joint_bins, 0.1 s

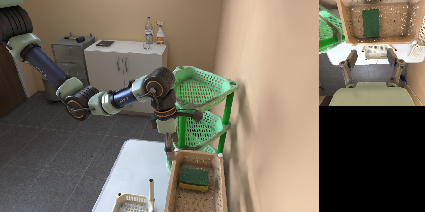R joints 104 42 79 3 -110 -12, -129 -575 305, 0 -20 -98, -100 1 0, 78. Torso joints 452. Base. Camera -689 -621 804, 84 14 -52, 16 -99 0

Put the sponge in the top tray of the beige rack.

done
